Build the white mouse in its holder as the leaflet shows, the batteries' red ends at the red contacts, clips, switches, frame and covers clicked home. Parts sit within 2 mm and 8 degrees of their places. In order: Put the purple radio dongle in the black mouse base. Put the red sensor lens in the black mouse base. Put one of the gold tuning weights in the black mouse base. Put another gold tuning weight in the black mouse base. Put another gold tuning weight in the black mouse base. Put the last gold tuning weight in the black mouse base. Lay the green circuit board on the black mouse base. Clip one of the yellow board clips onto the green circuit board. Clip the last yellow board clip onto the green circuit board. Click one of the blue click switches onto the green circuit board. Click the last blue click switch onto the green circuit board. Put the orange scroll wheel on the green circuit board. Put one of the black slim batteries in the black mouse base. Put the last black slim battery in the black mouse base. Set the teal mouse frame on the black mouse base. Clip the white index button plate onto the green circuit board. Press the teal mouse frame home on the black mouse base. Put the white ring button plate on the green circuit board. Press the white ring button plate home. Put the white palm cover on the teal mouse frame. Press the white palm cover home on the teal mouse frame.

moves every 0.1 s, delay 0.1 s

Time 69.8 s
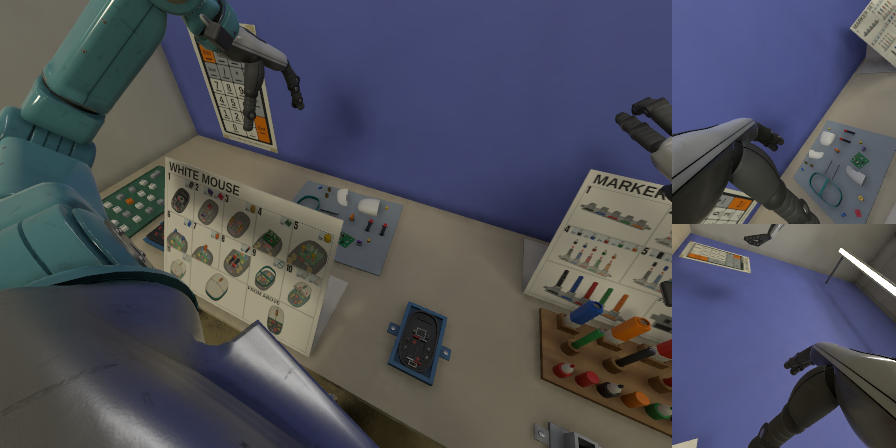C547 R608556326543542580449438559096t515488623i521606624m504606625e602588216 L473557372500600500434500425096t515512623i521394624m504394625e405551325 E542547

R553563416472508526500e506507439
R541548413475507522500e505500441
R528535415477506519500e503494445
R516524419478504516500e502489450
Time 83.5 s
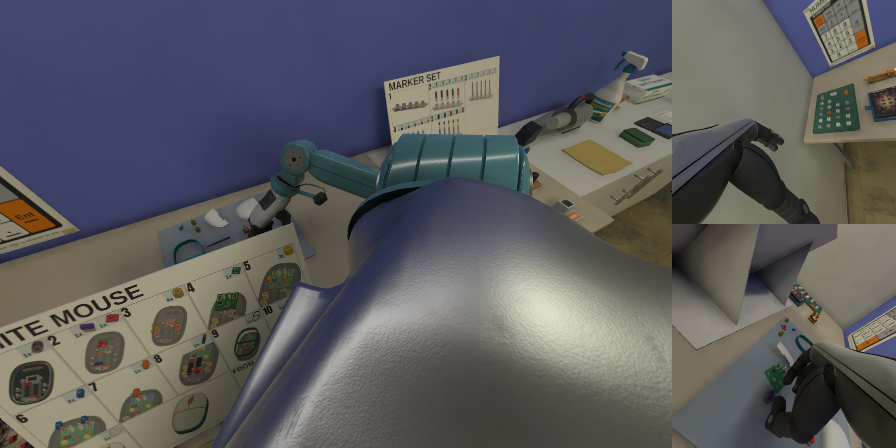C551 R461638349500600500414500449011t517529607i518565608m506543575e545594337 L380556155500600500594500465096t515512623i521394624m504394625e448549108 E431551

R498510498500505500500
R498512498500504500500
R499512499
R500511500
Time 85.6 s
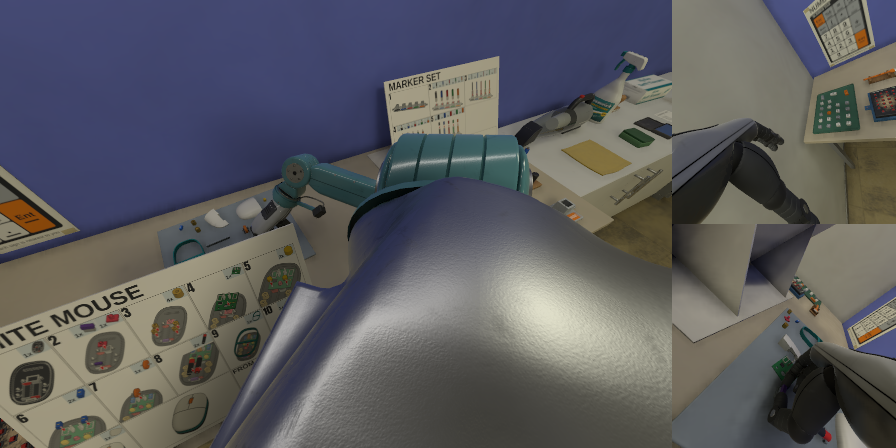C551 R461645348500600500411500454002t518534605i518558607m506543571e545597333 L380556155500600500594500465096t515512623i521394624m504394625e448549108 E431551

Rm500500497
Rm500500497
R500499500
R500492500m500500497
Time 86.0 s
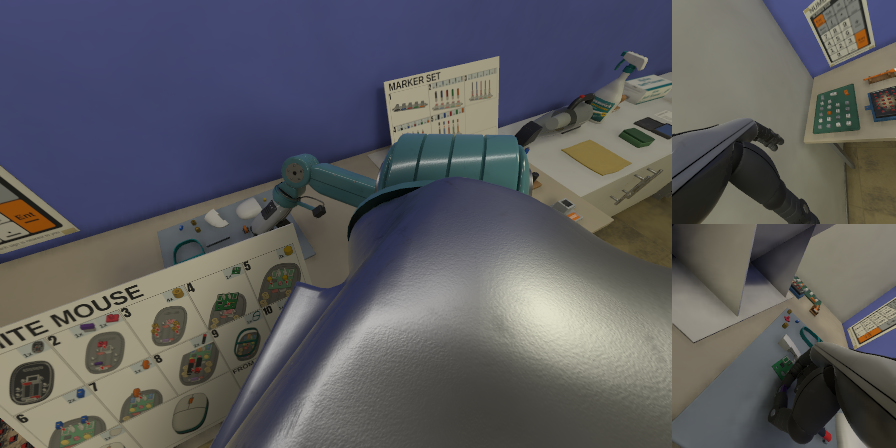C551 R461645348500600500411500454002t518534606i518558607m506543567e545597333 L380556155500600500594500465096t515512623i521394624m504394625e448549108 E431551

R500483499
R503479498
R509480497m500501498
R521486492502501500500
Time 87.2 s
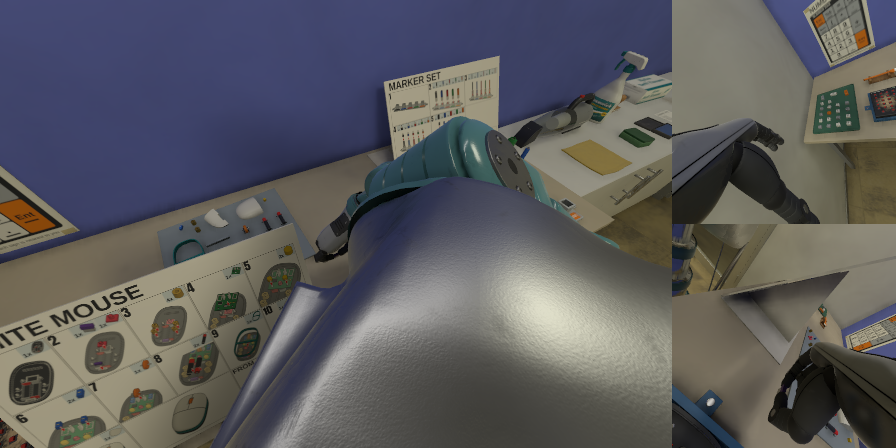C551 R504633331497599516410504457002t518534606i518558607m506544563e583585302 L380556155500600500594500465096t515512623i521394624m504394625e448549108 E431551

R558510476506501501500e515466425
R554510477506501500500e509462437
R547510480505501500500e499471449
R531512487503500500500e494488466
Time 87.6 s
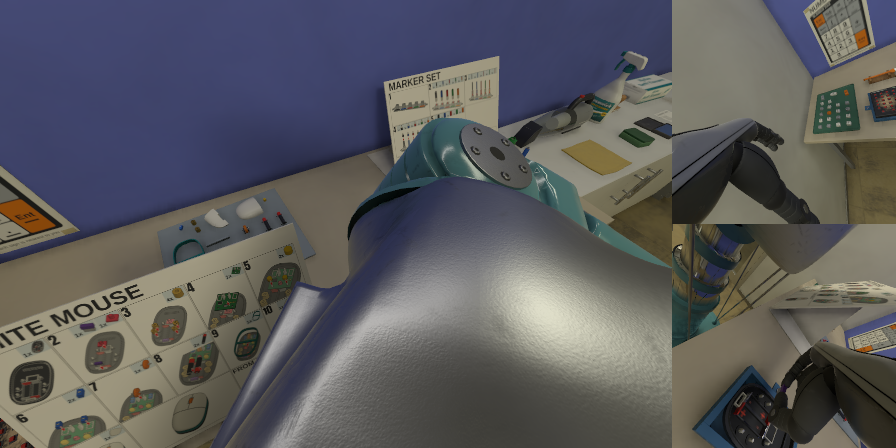C551 R528637322496597525409507458002t518534606i518558607m506544563e590571270 L380556155500600500594500465096t515512623i521394624m504394625e448549108 E431551

R515513494e496498485
R505509498e499501497
R501504499
hold
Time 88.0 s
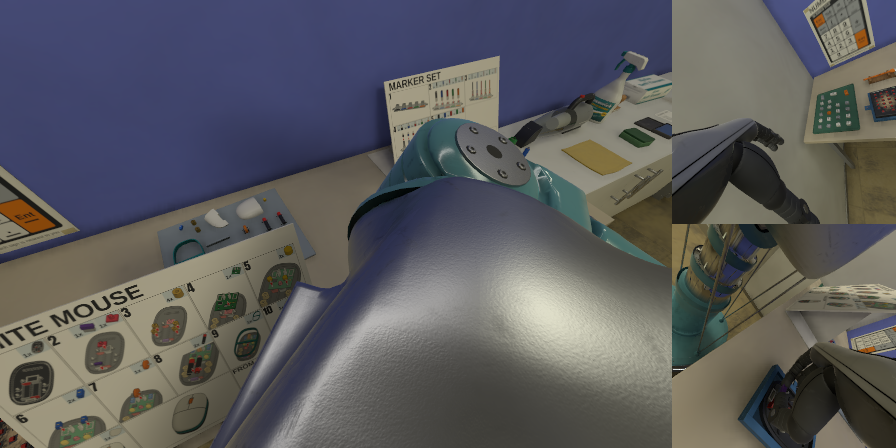C551 R534641319496596527409508458002t518534606i518558607m506544563e588568261 L380556155500600500594500465096t515512623i521394624m504394625e448549108 E431551

hold
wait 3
R501501501i501494497m500501500
R502502502
R502502501
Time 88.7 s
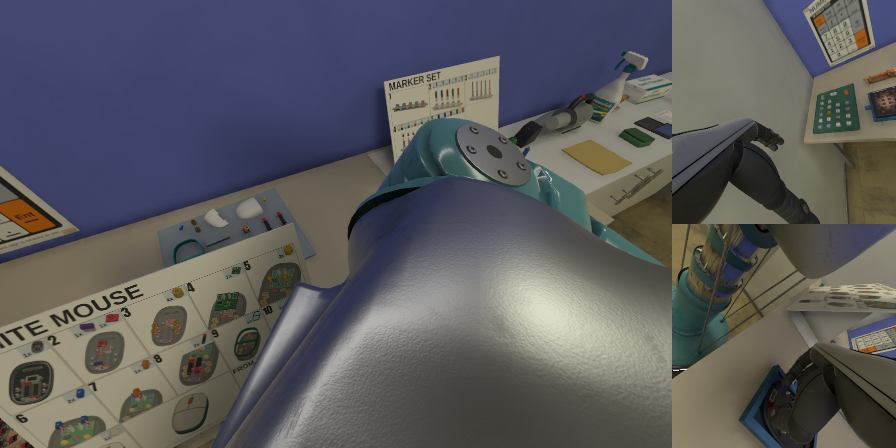C551 R534641319496596527409508458002t518534606i518558607m506544563e588569262 L380556155500600500594500465096t515512623i521394624m504394625e448549108 E431551

R501502500
R500502500
hold
R499501500
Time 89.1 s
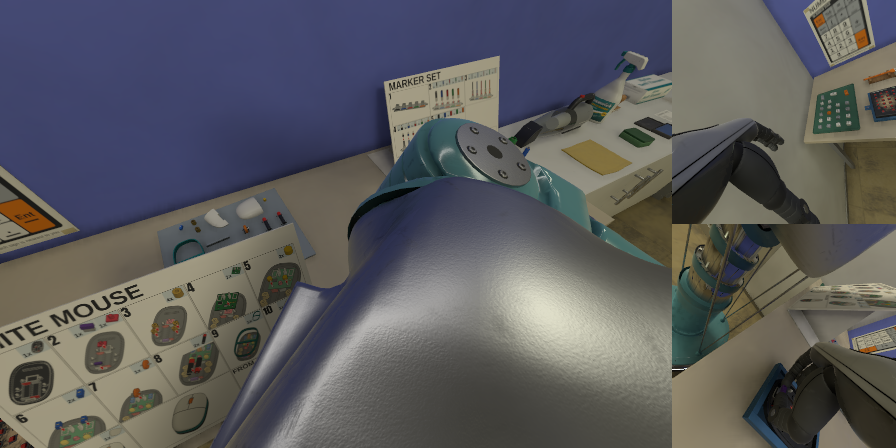C551 R535642320496596527409508458003t518534606i518558607m506545563e588569262 L380556155500600500594500465096t515512623i521394624m504394625e448549108 E431551

R499501499
R499500498
R499500498
R500500500495500501500
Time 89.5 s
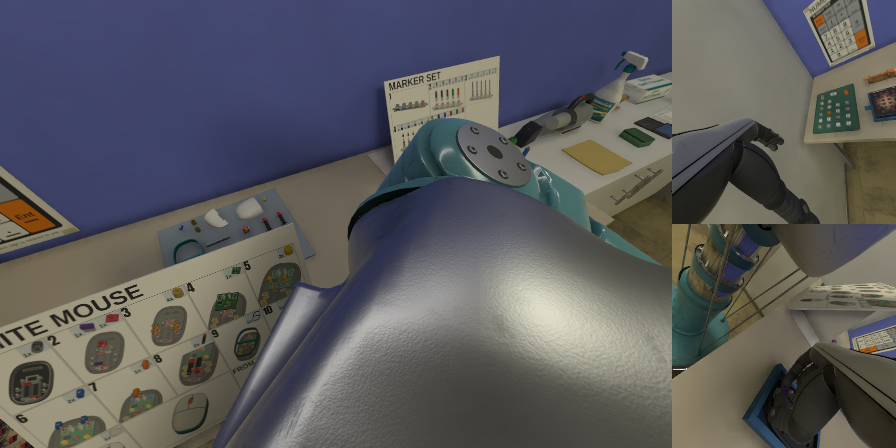C551 R534642319496596527409508458003t518534606i518558607m506545563e588569262 L381556155500600500594500465096t515512623i521394624m504394625e448549108 E431551

R500501501489500502500
R501501503483500503500
R501501504480500503500
R500501504484500500500
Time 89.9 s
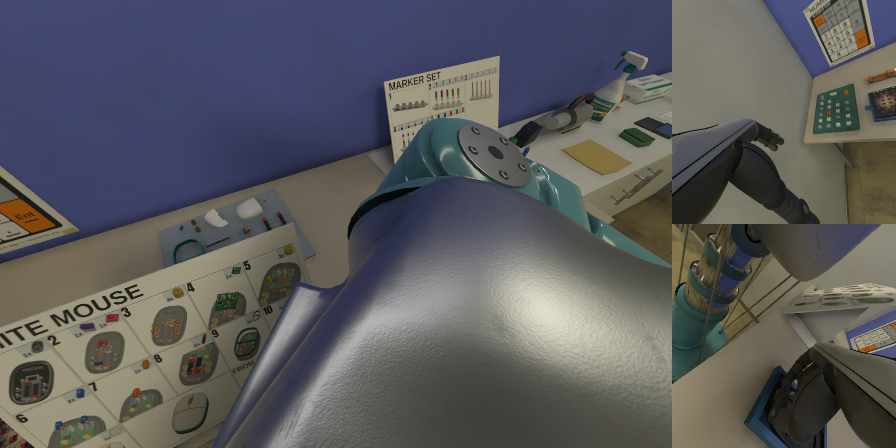C551 R534643319493599512409499458003t518534606i518558607m506545563e590570269 L380556155500600500594500465096t515512623i521394624m504394625e448549108 E431551

R500501503490500498500
R500501501
R500501500499500499500
R500501500
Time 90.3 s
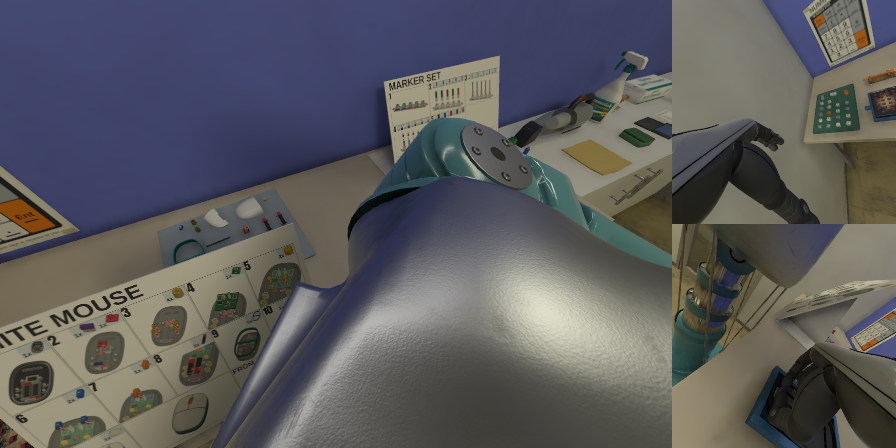C551 R534643320494600496409493459003t518534606i518558607m506545563e591572279 L381556155500600500594500465096t515512623i521394624m504394625e448549108 E431551

hold
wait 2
Rt500502500i500497499
Rt500500499i500499500
Rt500499500i500501500
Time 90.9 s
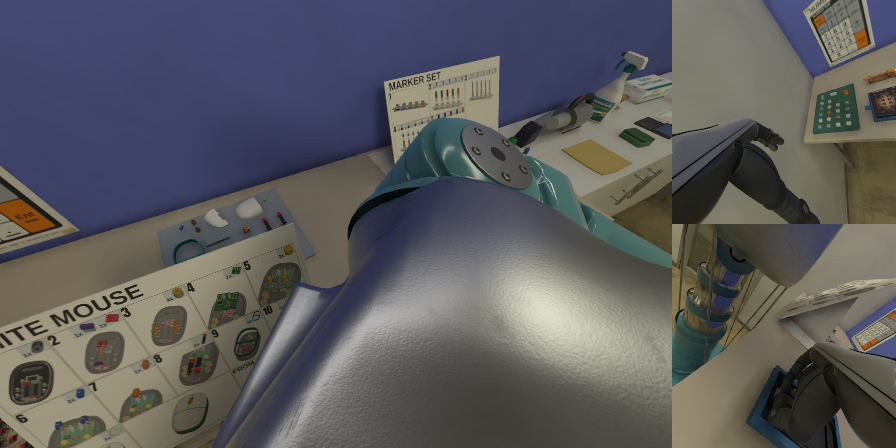C551 R534643320495600496409493459003t518534606i518558608m506545563e591572279 L380556155500600500594500465096t515512623i521394624m504394625e448549108 E431551

Rt500498500i500502500
Rt500497500i500502499
Rt500497500i500503499
Rt500495501i500503499
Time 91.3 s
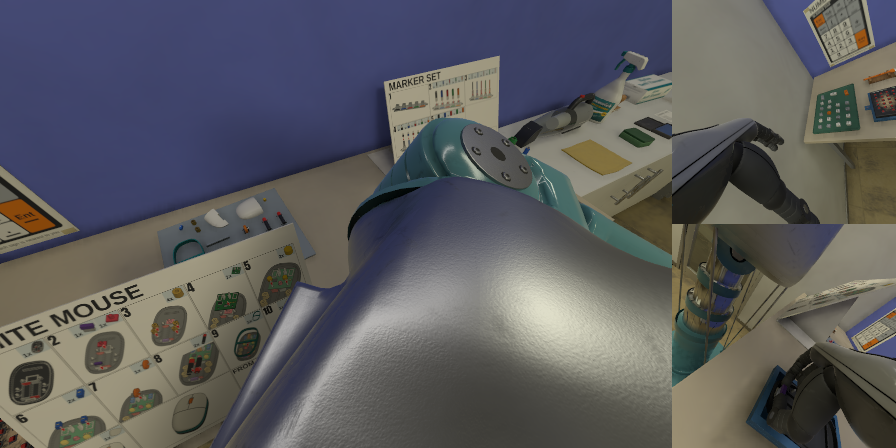C551 R534643320495600496409493459007t518531606i518561607m506545563e591572279 L381556155500600500594500465096t515512623i521394624m504394625e448549108 E431551

Rt500496500
hold
hold
Rt500501500
Ri499501501m500499504
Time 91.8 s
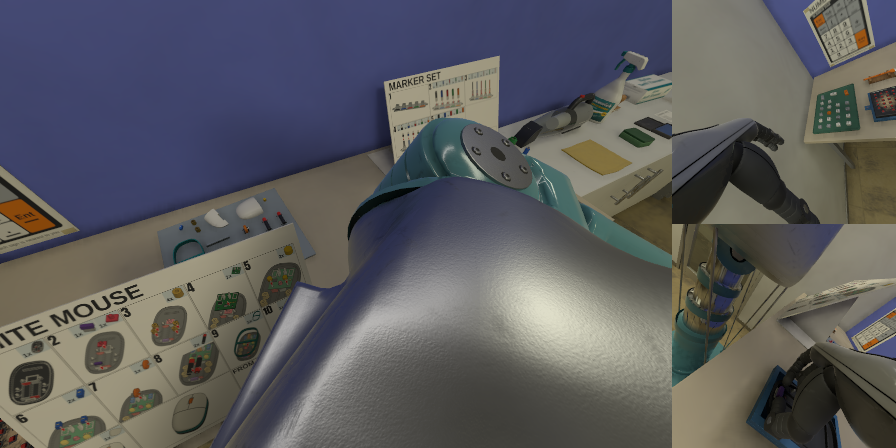C551 R534643320495600496409493459012t518527606i518563607m506545563e591572279 L380556155500600500594500465096t515512623i521394624m504394625e448549108 E431551

Ri499502501m500500506
Rm500500506
Rm500500506
R499495500t500500501m500499505
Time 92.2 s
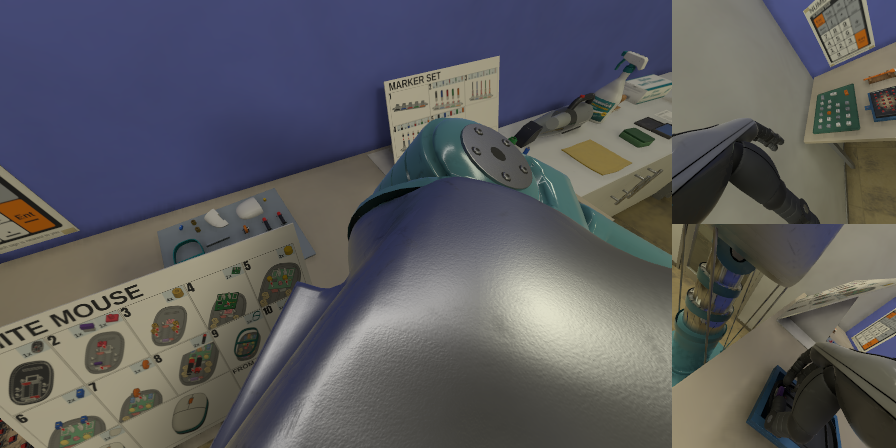C551 R534643320495600496409493459012t518528606i517565608m506545569e591572279 L380556155500600500594500465096t515512623i521394624m504394625e448549108 E431551

R499486500m500499504
R490482503m500500502
R474486508m500500501
R458492513499501499500m500500501e490525526
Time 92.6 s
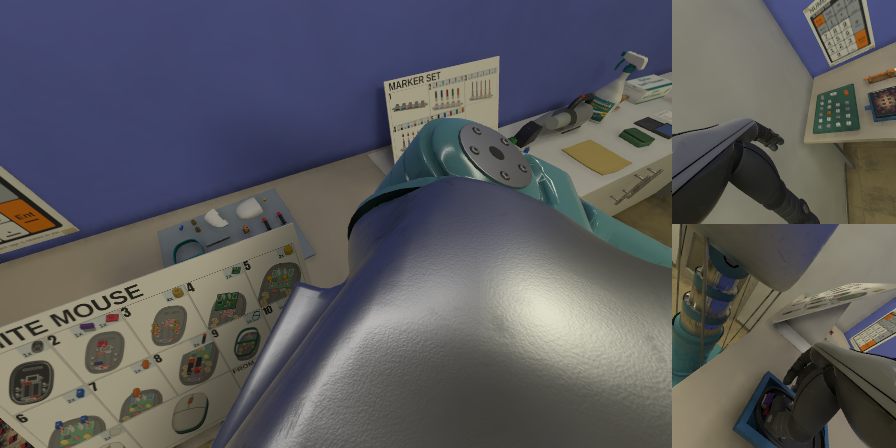C551 R531638321495600496409494459011t518528607i517565608m506544573e592570280 L380556155500600500594500465096t515512623i521394624m504394625e448549108 E431551

R448494517e476546526
R444494519499502499500e470547532
R443493518499502499500e471535542
R442494517499502499500e472523550
